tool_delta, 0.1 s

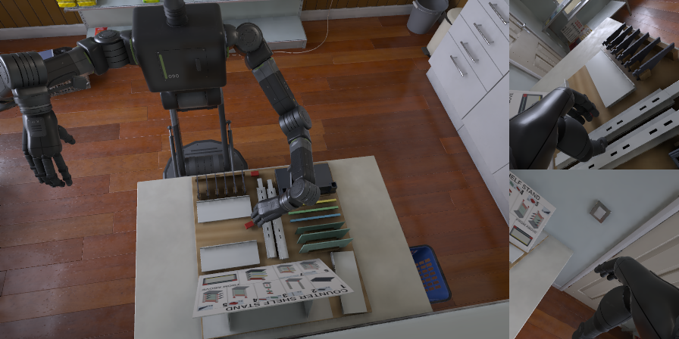R -423 703 399, 0 100 0, 15 0 -99, 96, tips 15 -12 123, 21 106 124, 4 106 125, -13 107 122, -28 104 102. L 90 1098 419, 0 100 -1, 99 0 14, 36, tips 15 -21 124, 21 -73 125, 4 -73 125, -12 -73 122, -28 -75 109. Base. Camera 1981, 4 88 48, 100 -4 0

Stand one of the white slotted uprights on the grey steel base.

R500500500 L500500515t500500500i500500500m500500500r500500500l500500500 B500500500
